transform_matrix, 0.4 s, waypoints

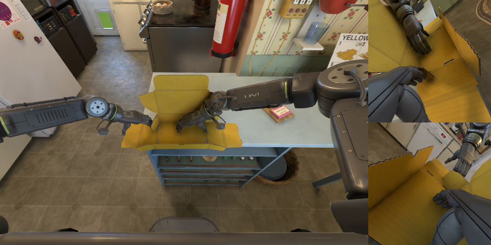R 502 -33 806, 1 2 -100, 1 100 2, 81, tips 13 -21 97, 18 99 98, 4 100 98, -11 100 96, -23 97 79. L 494 197 824, 1 0 -100, -35 94 0, 81, tips 13 20 98, 17 -98 98, 4 -100 99, -11 -100 96, -23 -95 80. Base. Head 0 52. Camera 145 1 1342, 60 0 -80, 0 -100 0
right matrix: -1.000 0.007 0.005 0.502 0.007 1.000 0.019 -0.033 -0.005 0.019 -1.000 0.806; gripper: 0.081; thumb: 0.013 -0.021 0.097; index: 0.018 0.099 0.098; middle: 0.004 0.100 0.098; ring: -0.011 0.100 0.096; little: -0.023 0.097 0.079
left matrix: -0.938 -0.346 0.007 0.494 -0.346 0.938 0.002 0.197 -0.007 0.000 -1.000 0.824; gripper: 0.081; thumb: 0.013 0.020 0.098; index: 0.017 -0.098 0.098; middle: 0.004 -0.100 0.099; ring: -0.011 -0.100 0.096; little: -0.023 -0.095 0.080
base: 0.000 0.000 0.000
head: 0.002 0.909

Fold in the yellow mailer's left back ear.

right matrix: -1.000 0.009 -0.001 0.502 0.009 1.000 0.004 -0.033 0.001 0.004 -1.000 0.800; thumb: 0.012 -0.020 0.098; middle: 0.002 0.100 0.100
left matrix: -0.993 -0.118 0.003 0.492 -0.118 0.993 0.001 0.151 -0.003 0.001 -1.000 0.817; thumb: 0.013 0.020 0.097; index: 0.018 -0.099 0.098; ring: -0.011 -0.101 0.096; little: -0.024 -0.097 0.078
